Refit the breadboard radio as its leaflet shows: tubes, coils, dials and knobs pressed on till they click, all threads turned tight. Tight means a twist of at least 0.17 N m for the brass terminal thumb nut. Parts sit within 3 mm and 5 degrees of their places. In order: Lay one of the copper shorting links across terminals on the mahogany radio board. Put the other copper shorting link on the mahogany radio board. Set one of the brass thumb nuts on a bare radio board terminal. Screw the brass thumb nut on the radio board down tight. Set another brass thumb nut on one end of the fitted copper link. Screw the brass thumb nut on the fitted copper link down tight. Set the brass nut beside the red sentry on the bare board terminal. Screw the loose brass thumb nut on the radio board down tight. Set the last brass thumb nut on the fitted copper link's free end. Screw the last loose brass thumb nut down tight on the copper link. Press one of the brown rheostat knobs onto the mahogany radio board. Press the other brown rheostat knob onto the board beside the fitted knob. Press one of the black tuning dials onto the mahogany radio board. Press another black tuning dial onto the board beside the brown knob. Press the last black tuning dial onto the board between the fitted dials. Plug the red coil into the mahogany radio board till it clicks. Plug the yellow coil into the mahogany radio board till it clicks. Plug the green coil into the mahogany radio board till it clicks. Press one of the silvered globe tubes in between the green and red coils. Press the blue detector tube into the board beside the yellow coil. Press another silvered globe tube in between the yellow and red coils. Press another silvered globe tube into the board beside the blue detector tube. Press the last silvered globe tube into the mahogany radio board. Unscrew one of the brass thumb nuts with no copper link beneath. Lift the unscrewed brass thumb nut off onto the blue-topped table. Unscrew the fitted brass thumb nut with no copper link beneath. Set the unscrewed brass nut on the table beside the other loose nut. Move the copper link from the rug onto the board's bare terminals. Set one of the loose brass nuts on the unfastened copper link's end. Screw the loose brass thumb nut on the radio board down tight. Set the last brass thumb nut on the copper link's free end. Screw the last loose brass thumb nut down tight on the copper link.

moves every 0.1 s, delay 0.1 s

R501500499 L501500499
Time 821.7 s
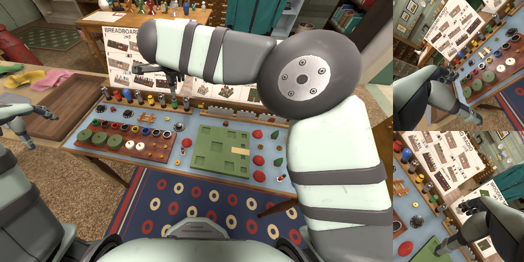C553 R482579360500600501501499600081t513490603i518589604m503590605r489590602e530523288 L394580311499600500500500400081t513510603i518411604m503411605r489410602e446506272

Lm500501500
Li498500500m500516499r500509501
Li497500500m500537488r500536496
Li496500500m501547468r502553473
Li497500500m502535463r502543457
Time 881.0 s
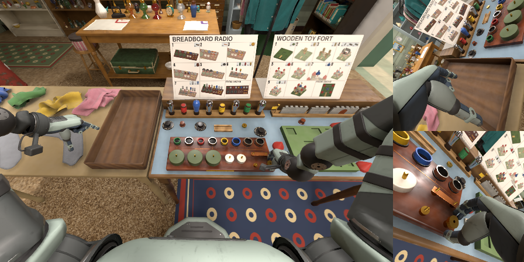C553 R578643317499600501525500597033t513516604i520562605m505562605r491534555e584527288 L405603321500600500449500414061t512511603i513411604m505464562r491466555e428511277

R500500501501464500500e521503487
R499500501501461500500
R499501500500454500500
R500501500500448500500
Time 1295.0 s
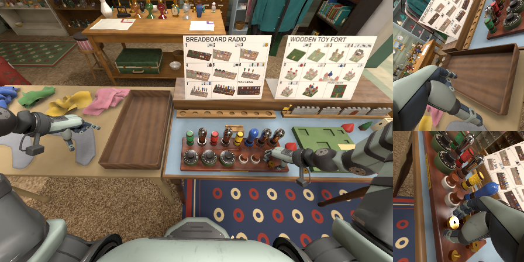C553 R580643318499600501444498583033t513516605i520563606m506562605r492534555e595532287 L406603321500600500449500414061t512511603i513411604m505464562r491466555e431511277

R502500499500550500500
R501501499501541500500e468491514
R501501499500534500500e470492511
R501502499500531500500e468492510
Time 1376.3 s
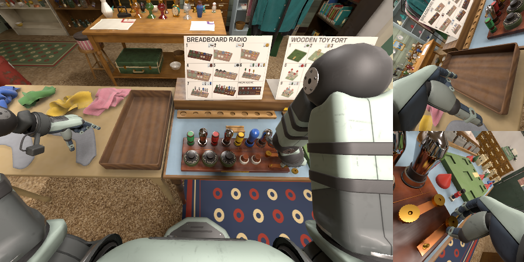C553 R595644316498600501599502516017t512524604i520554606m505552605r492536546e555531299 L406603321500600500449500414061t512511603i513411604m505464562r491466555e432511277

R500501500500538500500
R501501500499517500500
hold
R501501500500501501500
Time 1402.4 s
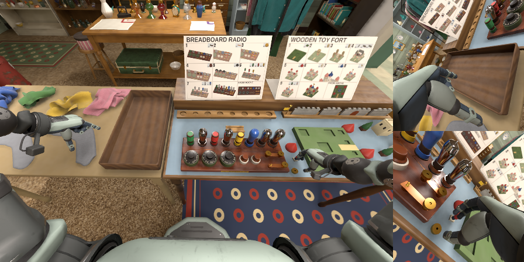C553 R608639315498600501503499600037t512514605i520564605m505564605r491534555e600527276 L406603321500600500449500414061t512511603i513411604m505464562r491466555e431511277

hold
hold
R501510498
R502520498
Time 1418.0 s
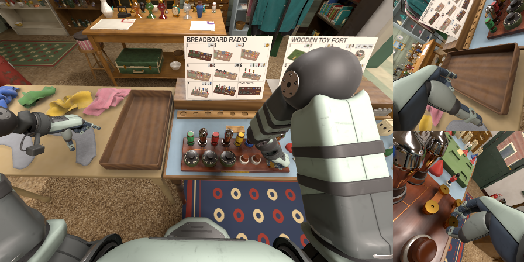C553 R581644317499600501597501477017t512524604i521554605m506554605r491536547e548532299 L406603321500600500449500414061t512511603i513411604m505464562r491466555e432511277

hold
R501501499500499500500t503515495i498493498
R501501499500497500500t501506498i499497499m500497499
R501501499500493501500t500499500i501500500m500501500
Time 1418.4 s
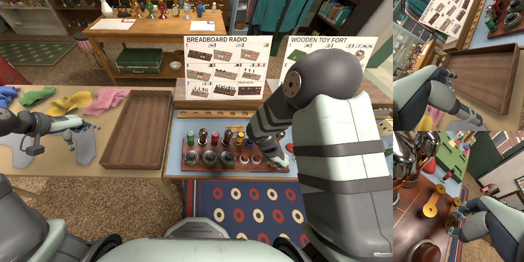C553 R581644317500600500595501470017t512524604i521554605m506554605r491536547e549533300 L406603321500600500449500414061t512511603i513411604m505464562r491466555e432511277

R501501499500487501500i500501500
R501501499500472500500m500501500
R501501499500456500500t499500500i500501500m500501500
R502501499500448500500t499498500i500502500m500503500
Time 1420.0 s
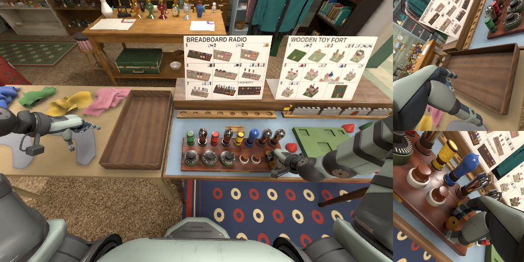C553 R581643317499600501497499600033t512516605i520562605m506562605r491534556e592528285 L406603321500600500449500414061t512511603i513411604m505464562r491466555e431511277

R500501500500449500500
R500501500500447500500e500508507
R500501500500446500500e490510517
R500502499500446500500
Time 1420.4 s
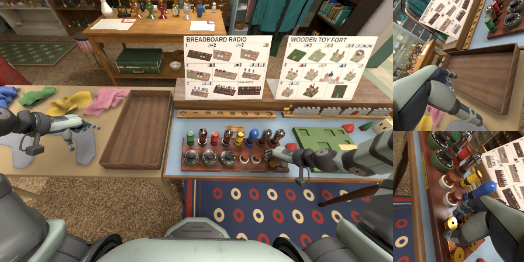C553 R580643318500600501426499567033t512516605i520562605m506562605r491534556e596533286 L406603321500600500449500414061t512511603i513411604m505464562r491466555e431511277

R500502499499446500500
R501501499499447500500
R500501499499447500500
R500501498499447500500
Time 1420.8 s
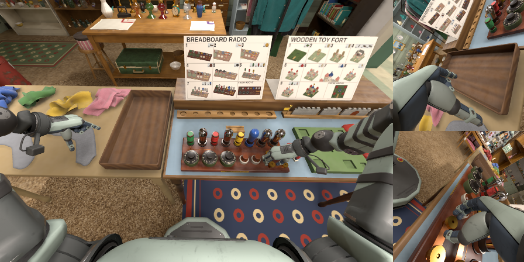C553 R580643318500600502400499504033t512516605i520562605m506562605r491534556e592538293 L406603321500600500449500414061t512511603i513411604m505464562r491466555e431511277

R500501498500447500500
R500501498500447500500
R500502499499447500500
R500502499499447500500
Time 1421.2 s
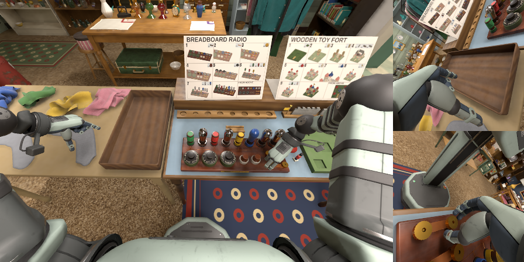C553 R580643317499600502426500432033t512516605i520562605m506562605r491534556e578544302 L406603321499600500449500414061t512511603i513411604m505464562r491466555e431511277

R500501499500455500500
R500500499500475500500
hold
hold
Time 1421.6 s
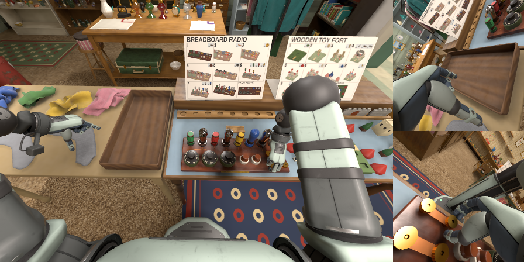C553 R580643317499600501479501402033t512516605i520562605m506562605r491534556e558548307 L406604321500600500449500414061t512511603i513411604m505464562r491466555e432511277

hold
R501501499
Rt500501500i500499500m500499500
Rt500505500i500495500m500496500
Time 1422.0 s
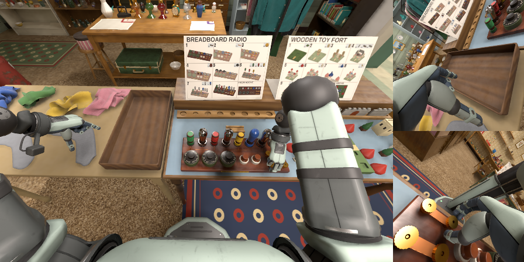C553 R580643317499600501479500402033t512516605i520562605m506562605r491534556e557548307 L406603321500600500449500414061t512511603i513411604m505464562r491466555e432511277

R502501499500501500500t500508500i500492500m500492500
Rt500510500i500492500m500490500
R501501499501501500500t500504500i500494500m500495500
Rt500501499i500498499m500500499
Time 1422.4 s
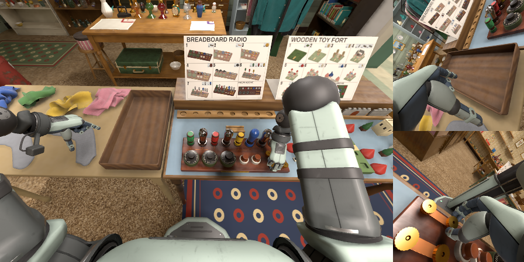C553 R581643317499600501478500402020t512523605i520556606m506555605r491534556e558548307 L406603321500600500449500414061t512511603i513411604m505464562r491466555e431511277

Rt501508497i499495498m499497498r500500499
Rt502516495i499493497m499494497r500500497
R501501500500502500500t502519494i498491497m499492497
R501501499500518500500
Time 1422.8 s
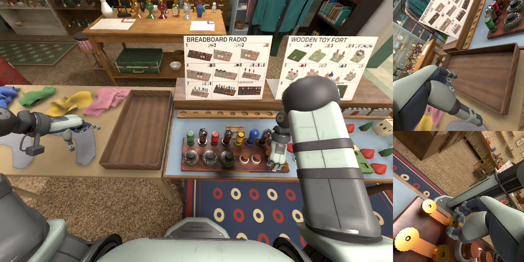C553 R581644317499600501477501403018t513524604i520555605m505554605r491534554e558548307 L406603321500600500449500414061t512511603i513411604m505464562r491466555e431511277

R501501499500539501500t502517495r500500498
R501501500500552501500r500500498
R501501500500555501500r500500498
R501501500500555500500
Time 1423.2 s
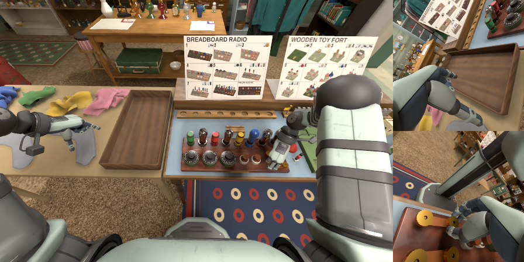C553 R580644317499600501435500424017t512524604i520555605m505554604r491534551e574545304 L406603321500600500449500414061t512511603i513411604m505464562r491466555e431511277

R501501500500555500500i499490498r500501498
R501501500501554500500
R502501500501554501500
R502501499501554501500t501517495r500501498
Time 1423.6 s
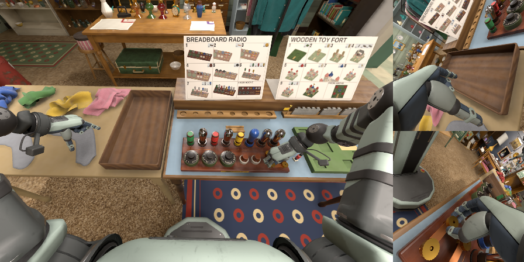C553 R580643318499600501400499493017t513524604i520555606m505553604r491535549e590539294 L406603321500600500449500414061t512511603i513411604m505464562r491466555e431511277

R501501500500554500500
R501501500500554500500
R502501500500554500500
R502501499501555500500
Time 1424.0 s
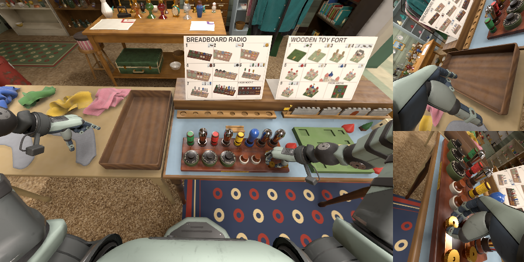C553 R580643318499600501425499567017t512524604i520554606m505553604r491536547e597533286 L406603321500600500449500414061t512511603i513411604m505464562r491466555e431511277

R502501499501554499500
R502501499500546500500
R502502499500537500500e477492510
R502502499500532500500e477493509
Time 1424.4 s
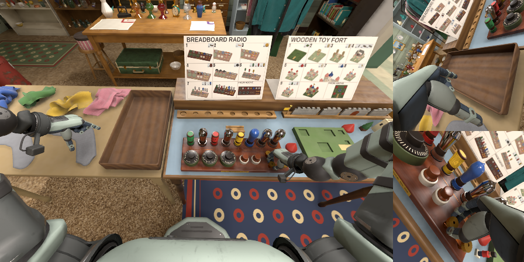C553 R581643317499600501491499600017t511524604i520554606m505554605r491536547e592529286 L406603321500600500449500414061t512511603i513411604m505464562r491466555e431511277

R502501499500531500500e460493517
R502501499500530500500
R502501499500529500500
R502502499500529500500t504517494i498491497
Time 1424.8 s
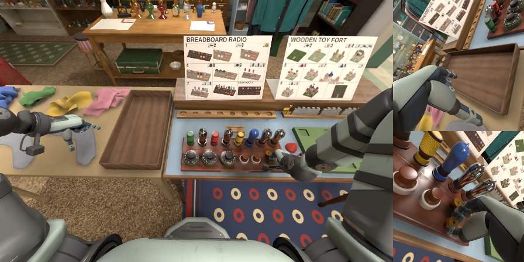C553 R580643317498600500535500594017t511524604i521554606m505554605r491536547e578526292 L406603321499600500449500414061t512511603i513411604m505464562r491466555e431511277

R502501498500532500500
R502501499500538500500
R502501499501544499500
R502501499501549499500e470505500
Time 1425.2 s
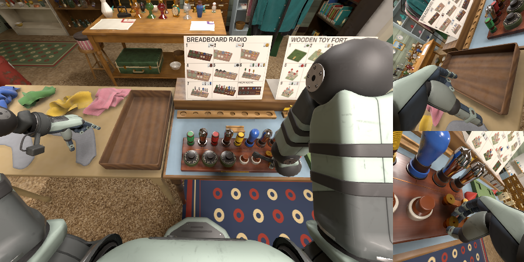C553 R581644317498600500573501568017t512524604i520554606m505554604r491536547e552529298 L406603321499600500449500414061t512511603i513411604m505464562r491466555e432511277

R501501499501553500500e494503501
R501501499500555501500
R501501499500552501500
R501501499500535500500
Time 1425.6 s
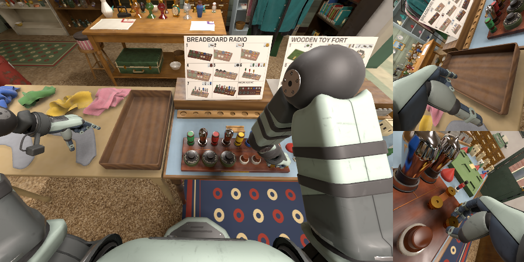C553 R581644317499600501600501500017t512524604i520554605m505553604r491536547e548531299 L406603321500600500449500414061t512511603i513411604m505464562r491466555e432511277

hold
hold
hold
Rt501510497i499494498m500497499
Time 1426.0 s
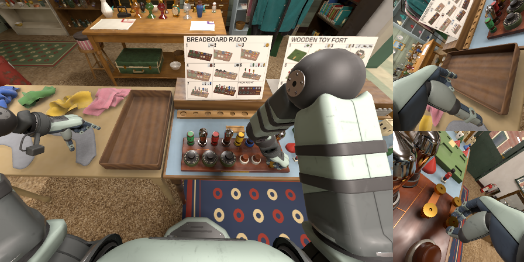C553 R581644317499600501595501470017t512524604i520554605m505553604r491536547e550533300 L406603321500600500449500414061t512511603i513411604m505464562r491466555e432511277

R501501498500498500500t500501500i500499500m500499500
R501501498500494500500t500499500i500501500m500501500
R501501499500487501500i500501500
R501501499500471501500i500501500m500501500
R502501499500456500500t500500499i500501500m500502500
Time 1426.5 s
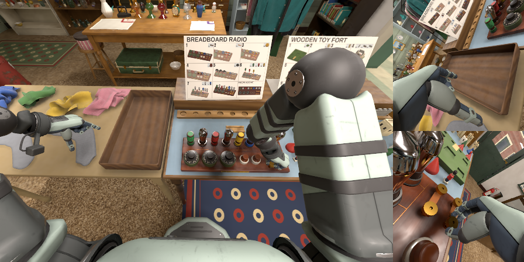C553 R581644316499600501598501479021t513522604i520555606m505554605r491536547e549532299 L406603321500600500449500414061t512511603i513411604m505464562r491466555e432511277

R502501499500448499500t500496500i500505500m500505500
R501501500500448500500t500494500i499507499m500507500r500499503
R501501500501453500500t500494500r500498505
R502501500501459500500t500498500i500502500r500498506
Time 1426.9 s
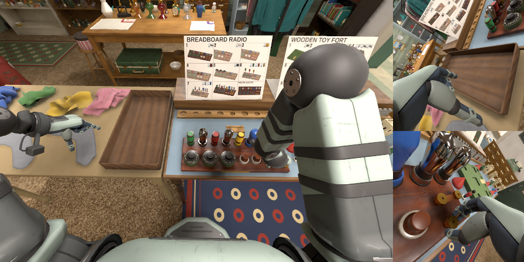C553 R581644316499600500584501554030t513517604i520561605m505560605r491535549e551530298 L406603321500600500449500414061t512511603i513411604m505464562r491466555e432511277

R502501500500463501500m501501500r500499505
R501500500500467501500
R502500500500470500500
R502501500500471500500
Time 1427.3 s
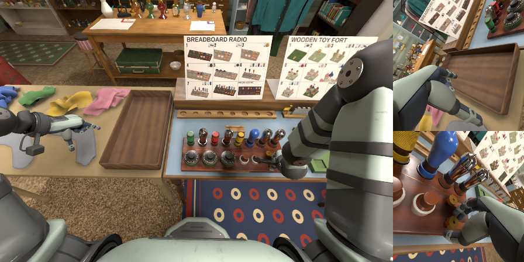C553 R581643317498600501551500586033t513516604i520562605m505562605r491533555e569527295 L406603321500600500449500414061t512511603i513411604m505464562r491466555e432511277

R501501500500470500500e545501479
R501501499500468500500e527503487
R501500500501466500500e516504493
R501501501501462500500
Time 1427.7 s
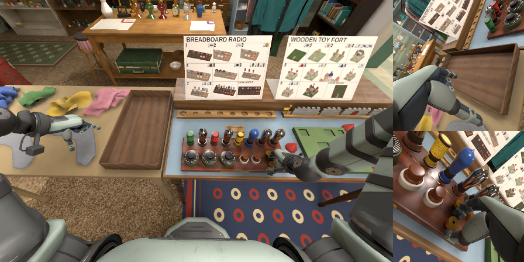C553 R580643317499600500511500599033t513516604i520562605m506562605r491534555e589527287 L406603321500600500449500414061t512511603i513411604m505464562r491466555e431511277

R501501500500455500500
R501501500500449500500
R500501500501446500500
R500502499500446500500
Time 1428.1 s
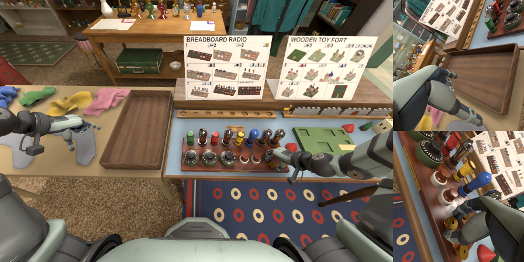C553 R581643318499600501450499587033t513516604i520562605m506562605r491534555e597531284 L406603321500600500449500414061t512511603i513411604m505464562r491466555e431511277

R500501499500446500500
R500501499500447500500
R500501499499447500500
R500501499499447500500
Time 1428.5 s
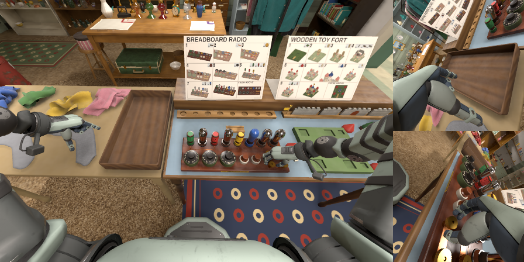C553 R580643318499600502401499516033t513516604i520562605m506562605r491534555e593538292 L406603321500600500449500414061t512511603i513411604m505464562r491466555e431511277

R500501499499447500500
R500501499500447500500
R500502498500447500500
R500502498500447499500
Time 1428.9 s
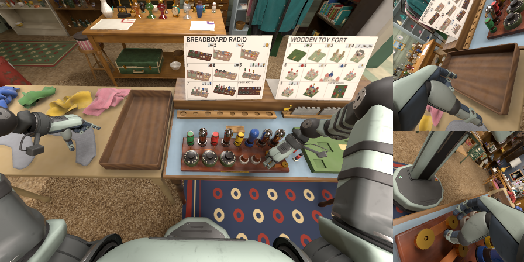C553 R580643318499600502414500449033t513516604i520562605m506562605r491534555e583542300 L406603321499600500449500414061t512511603i513411604m505464562r491466555e431511277

R500501498500447499500
R500500499499453500500
R500501499499472500500
hold
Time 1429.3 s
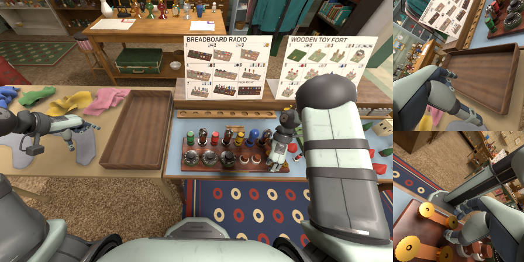C553 R580644317499600501471501404033t513516604i520562605m506562605r491534555e561547307 L406603321500600500449500414061t512511603i513411604m505464562r491466555e432511277

hold
hold
R501500499500501500500t500502500i500497500m500499500
R502501499500502500500t500505500i500494500m500495500
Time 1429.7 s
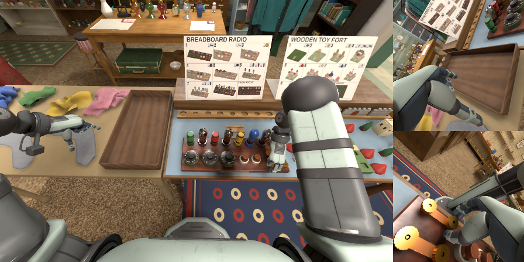C553 R580644317499600501479501402033t513516604i520562605m506562605r491534555e557548307 L406603321499600500449500414061t512511603i513411604m505464562r491466555e431511277

R502501499t500509500i500491500m500492500
Rt500510500i500495500m500490500
Rt500503500i500494500m500496500
Ri499497499m500500499
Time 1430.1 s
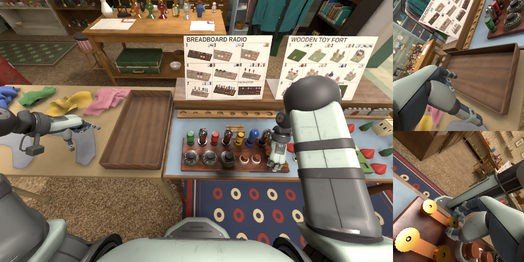C553 R581644317499600501477500403020t513523605i520555606m506555605r491534555e558548307 L406603321500600500449500414061t512511603i513411604m505464562r491466555e431511277

Rt501509497i499494498m500497498r500500499
R501501500501504500500t501517495i498492497m499494497r500500497
R501501500501523500500t501513496i499494498m499495498
R501501500500542500500t501511497i499493498
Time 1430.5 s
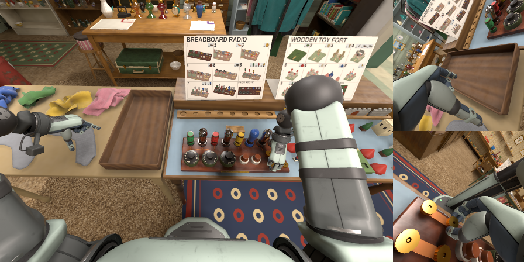C553 R581644317500600501472501404018t512524604i520554605m505554604r491534553e559548307 L406603321500600500449500414061t512511603i513411604m505464562r491466555e432511277

R501501500500552501500m500496499r500500498
R501501500501555501500r500500498
R501501500501555501500
R501501500500554501500r500501498
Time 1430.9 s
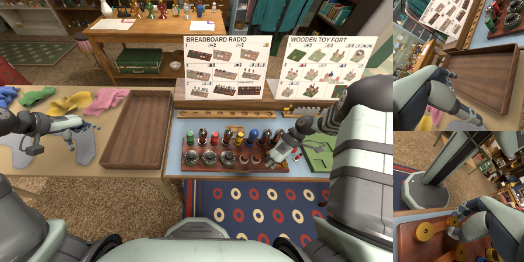C553 R580644317499600501414500450018t512524604i521554605m505554605r491534551e581543301 L406603321500600500449500414061t512511603i513411604m505464562r491466555e431511277

R502501500500554500500
R502501500500554500500
R502501500501554500500r500501498
R502501500501554500500
